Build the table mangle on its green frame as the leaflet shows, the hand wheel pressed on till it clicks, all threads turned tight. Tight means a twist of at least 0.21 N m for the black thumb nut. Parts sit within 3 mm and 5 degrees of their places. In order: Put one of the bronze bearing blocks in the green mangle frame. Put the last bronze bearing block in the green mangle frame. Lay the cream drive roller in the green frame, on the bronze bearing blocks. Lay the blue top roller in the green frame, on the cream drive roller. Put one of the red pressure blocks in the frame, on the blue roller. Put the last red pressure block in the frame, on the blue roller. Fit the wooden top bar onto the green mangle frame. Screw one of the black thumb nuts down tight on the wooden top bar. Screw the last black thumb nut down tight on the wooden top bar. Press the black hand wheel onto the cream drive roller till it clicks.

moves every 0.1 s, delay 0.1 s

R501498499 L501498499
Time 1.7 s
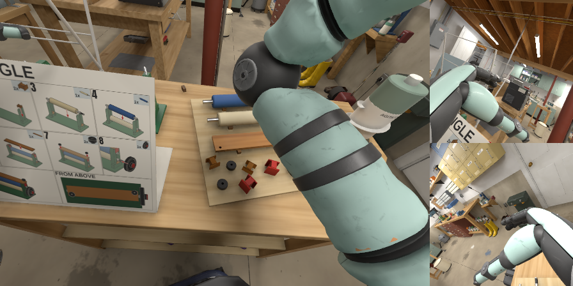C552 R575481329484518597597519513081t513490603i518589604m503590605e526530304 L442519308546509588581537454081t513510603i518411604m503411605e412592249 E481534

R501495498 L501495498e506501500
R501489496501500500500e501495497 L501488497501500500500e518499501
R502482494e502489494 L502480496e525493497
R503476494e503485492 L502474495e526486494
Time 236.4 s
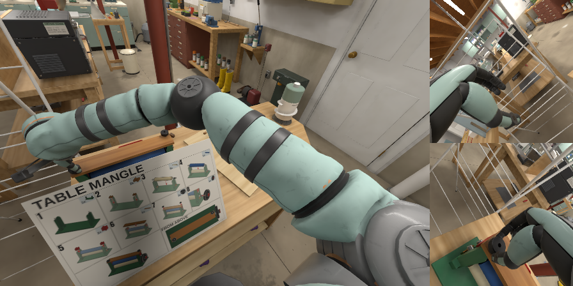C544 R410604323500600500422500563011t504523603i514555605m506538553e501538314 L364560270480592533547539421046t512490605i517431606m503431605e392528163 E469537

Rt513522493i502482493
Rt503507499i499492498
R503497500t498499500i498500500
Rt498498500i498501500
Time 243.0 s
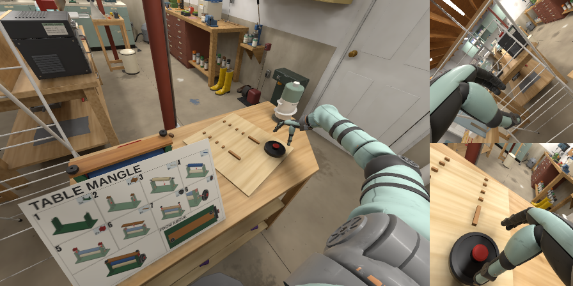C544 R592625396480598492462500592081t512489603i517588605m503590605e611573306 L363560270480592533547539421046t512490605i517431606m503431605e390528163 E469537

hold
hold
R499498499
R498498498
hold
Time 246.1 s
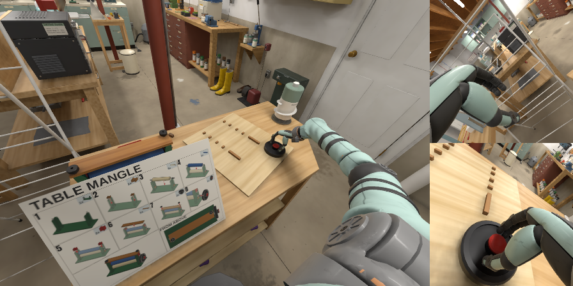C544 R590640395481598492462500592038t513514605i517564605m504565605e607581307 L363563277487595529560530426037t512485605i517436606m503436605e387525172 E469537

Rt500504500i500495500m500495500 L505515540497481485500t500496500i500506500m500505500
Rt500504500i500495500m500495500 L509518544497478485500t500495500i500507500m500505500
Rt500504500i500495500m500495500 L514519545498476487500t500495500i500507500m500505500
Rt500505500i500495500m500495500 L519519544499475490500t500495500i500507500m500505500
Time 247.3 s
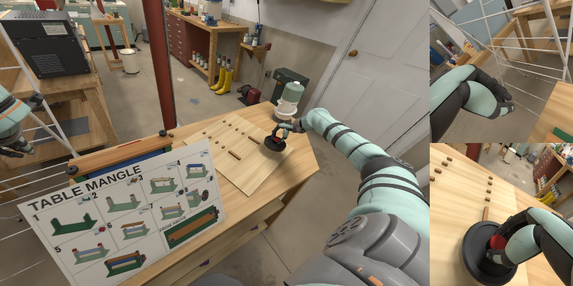C544 R582627393474595483467507594022t513522604i520555605m503558605e609573308 L394589325494595530598500517003t513470605i517457606m503453605e400527250 E469537

R454496493482509512500 L545518515508479502500t500495500m500504500
R453497492481510513500 L544516510508481503500t500498500m500501500
R453497492481510513500 L536512505507486503500t501489496i499508497m500504498
R452497491481510513500t507537482m500483493 L526508502505490502500t503476488i498516492m501508495
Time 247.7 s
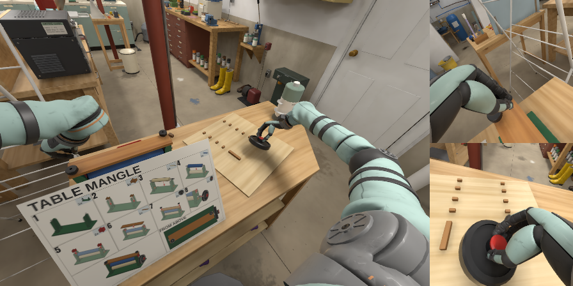C545 R561625390453580463478529593022t512522604i522553605m504559605e602575313 L413597332480591537589501546000t513467605i518458606m503457605e416532264 E469537

R452497491481510513500 L513504500503494501500t504472485i498519490m501509495
R452498492481510513500 Lt503482492i499513494m500505498
R452498491481510513500 Lt502492497i499506498m499502500
R452499491481510513500 Lt501501500i501500500m499499501
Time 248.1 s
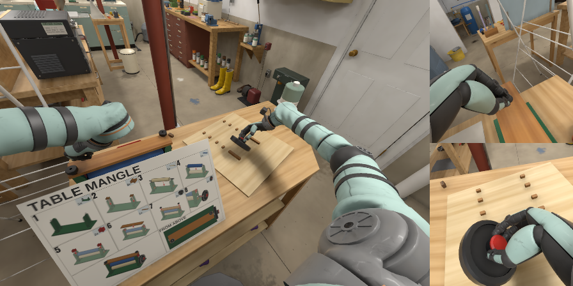C544 R536625386431553451483555582022t512522604i522553605m503558605e594579318 L418599333476589539585500553000t511462603i517459605m503459605e419534266 E469537

R453499491481510513500 Lt501501499
R453499490481510513500 Lt501501499i500501500
R452499490481510512500t508537482i494477490 Lt501499499
R452499490481510512500
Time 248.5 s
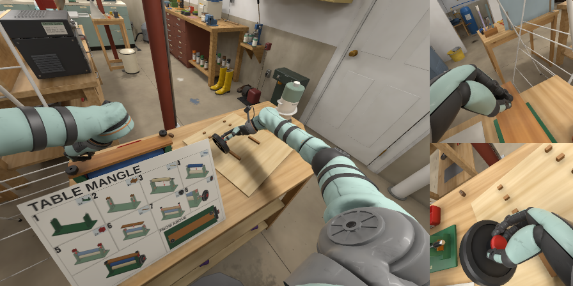C544 R515624383416523451482574565020t513522604i522552604m502559605e585585320 L418599333476589539585500553000t511465603i519459605m503458605e419534266 E469537

R454499490482510512500
R456501490483510512500 Lm500501500
R461507490486508510500
R467514491489506507500t504535482i495476488m502483492 Lm500501499
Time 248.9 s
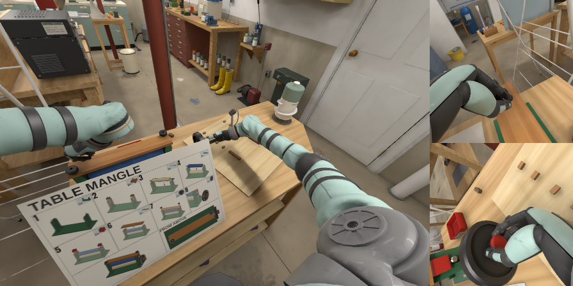C544 R497625380408498460477584549020t516523604i522553605m502558605e576593320 L418599333476589539585500553000t511465603i518458605m503458605e419534266 E469537

R476519492494504504500
R485519494498502502500 Lt501498500
R493511496
Ri497477489
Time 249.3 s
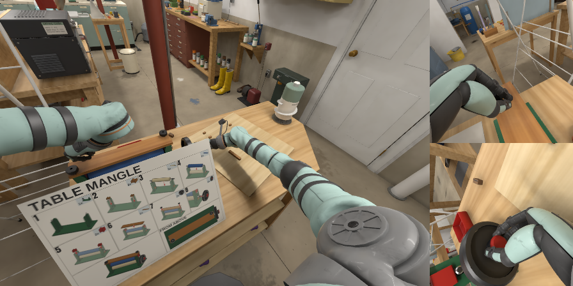C544 R488633377407490465474587543020t516523604i519554605m502558605e569598318 L418599333476589539585500553000t511465603i518458605m503459605e420534266 E469537

Lt501497499
hold
R500498498t502535482i496476488
hold
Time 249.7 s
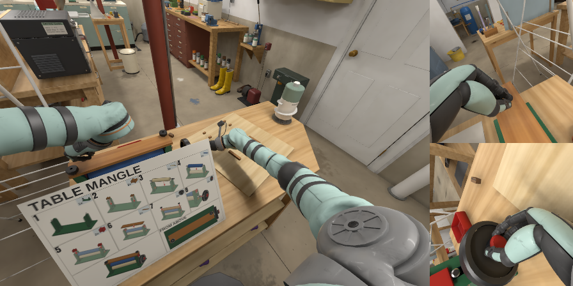C544 R488633377407490465474587543020t517523604i521553605m503558605e569598318 L418599333476589539585500553000t512464603i519458605m503458605e419534266 E469537

L499499498
Rt501535482i498477489 L498499498
Rt500527485i500485493m501487496
Rt501520489i500484493m500497501
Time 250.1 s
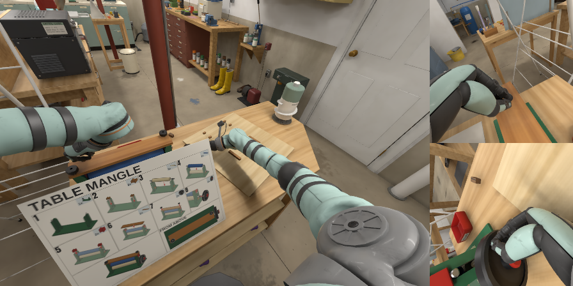C544 R488633377407490465474587543000t516540598i518545602m504543598e569598318 L417599333476589539585500553000t512464603i519458605m503458605e419534266 E469537

Rt497487507i500506503m499509507
Rt497491507i500501502m499505506
Rt497494505m500502504
Rt499501502i500497501m500497501
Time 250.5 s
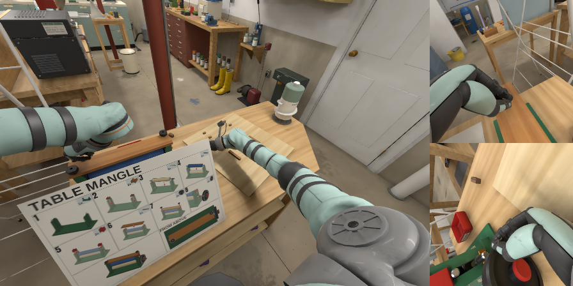C544 R488633377407490465474587543002t513533604i517549605m503548605e569598318 L417599333476589539585500553000t512464603i519458605m503458605e419534266 E469537

Rt500504500i500496500m500495500
Ri500495500m500496500
Rt501508497i500494498m500498499
Rt502523489i499485493m501493496 Li500502499
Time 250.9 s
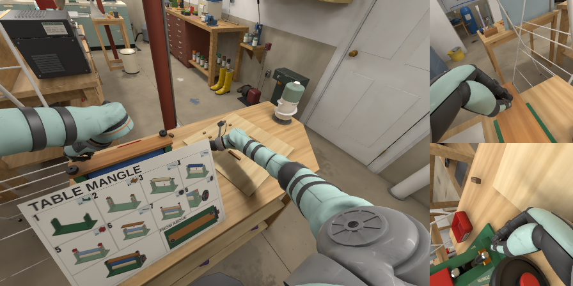C544 R488633377407490465474587543000t513536604i518545606m503543605e569598318 L417599333476589539585500553000t512464603i519458605m503458605e419534266 E469537

Rt503527486i498482491m501492495
Rt502518492i499488494m500495497
Rt502507497i500494498m499498500
Rt500499500i500499500m499501501
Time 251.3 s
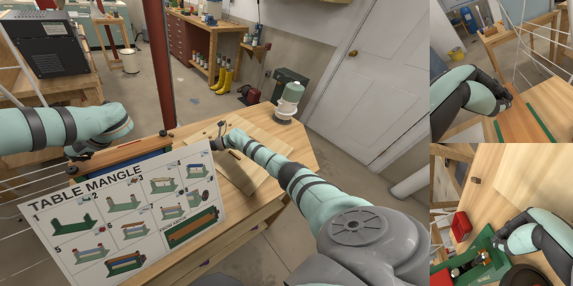C544 R488633377407490465474587543000t512540603i518544605m504542604e569598318 L417599333476589539585500553000t512464603i519458605m503458605e419534266 E469537

Lt501498500
Rt500500499i500498499m500501500
hold
R501497499i500499499
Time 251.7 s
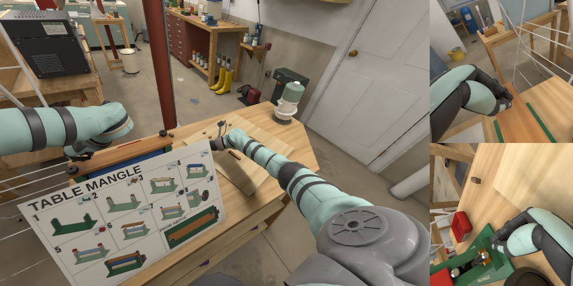C544 R488633377407490465474587543000t512537603i519545605m503543605e569598318 L417599333476589539585500553000t512464604i519458605m503458605e419534266 E469537

R510495504t500495501i500504501m500505501
R521492510501499500500t500482502i501516502m500516502
R525492507506495501500t500473501i500522501m500525501
R524495499511491502500t500476500i499521499m500519499
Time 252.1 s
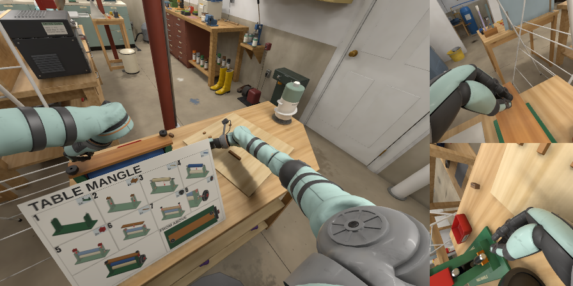C544 R495632381408491461472585545021t512524605i519558607m503557607e570596319 L417599333476589539585500553000t512464604i519458605m503458605e419534266 E469537

R520498490515487502500m500513498
R515500483518484503500i499505499m500505499 Li499502499
R513502478519483503500t500498500
R512502477520483503500t501500500
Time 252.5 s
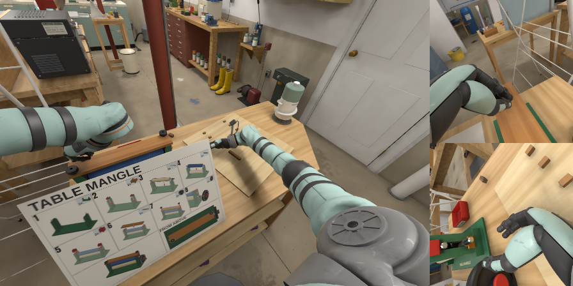C544 R503633374419500441458570558048t512509604i518570606m503569605e573597318 L417599333476589539585500553000t512464604i519458605m503458605e419534266 E469537

R511501479518484503500
R510501482516486503500
R508501486512489502500
R505500489509491501500
